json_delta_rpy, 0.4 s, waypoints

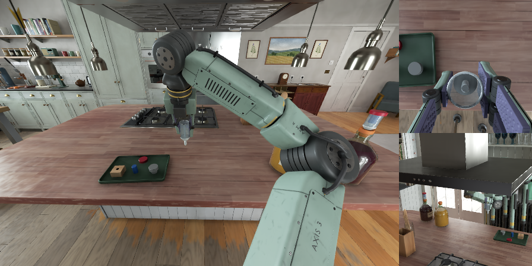R 615 231 233, 36 14 -92, 35 -94 -1, 32. Base. Head 21 28. Camera 241 32 442, 82 32 -47, 36 -93 0

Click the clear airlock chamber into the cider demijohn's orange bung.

{"arm": {"position": {"x": 63.4, "y": -138.3, "z": 26.7}, "rotation": {"roll": -0.5, "pitch": 0.0, "yaw": -11.8}, "grip": 0.00}, "base": {"forward": 0.0, "left": 0.1, "turn_left": 0.0}, "head": {"pan": -0.1, "tilt": 0.0}}
